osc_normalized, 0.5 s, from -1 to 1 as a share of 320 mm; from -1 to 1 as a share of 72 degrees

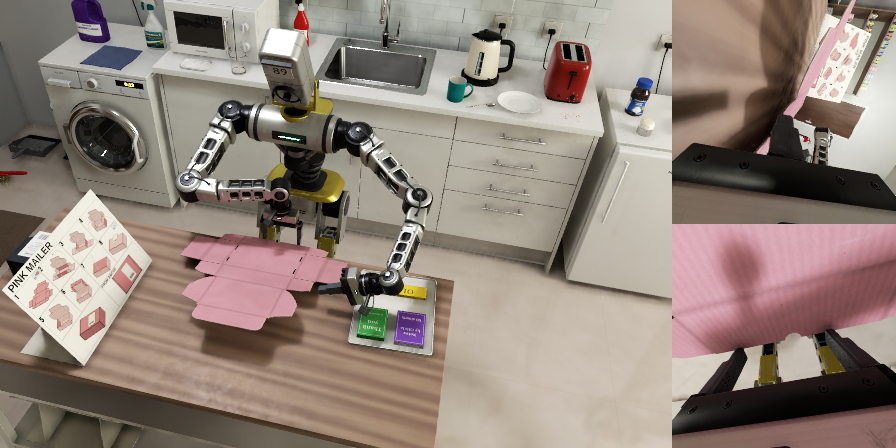R 265 20 -1, 0 0 -100, 5 -100 0, 110. L 522 239 74, 11 -93 -34, 4 -34 94, 0. Base. Camera 1682 557 1373, -73 -18 -65, -26 96 3

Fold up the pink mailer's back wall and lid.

[0.005, 0.000, -0.009, 0.000, 0.000, 0.000, -0.99, 0.064, -0.259, -0.029, -0.093, -0.003, -0.081, 0.99, 0.000, 0.000, 0.000]
